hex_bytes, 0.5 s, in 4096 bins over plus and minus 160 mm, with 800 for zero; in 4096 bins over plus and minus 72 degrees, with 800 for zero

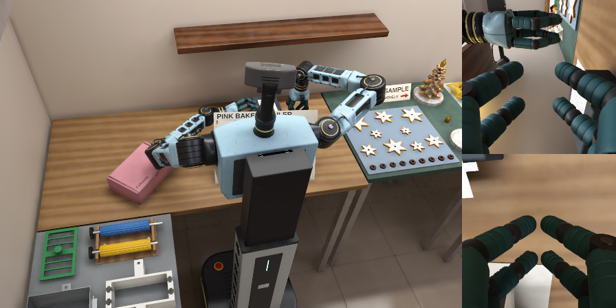R 333 1236 1418, 0 100 0, 99 0 14, 3, tips 19 -10 131, 19 9 131, -19 9 131, -19 -9 131. L 141 1207 1392, 97 1 25, 0 100 0, 26, tips 18 21 131, 19 -21 131, -19 -21 131, -19 21 131. Base. Camera 1351, 2 73 68, 100 -3 0

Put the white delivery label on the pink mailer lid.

7FF7F77FD800800800F9C8008008008008008008008008008008008008047FD7F6800800800C458008008008008008008008008008008008008257DB7BD
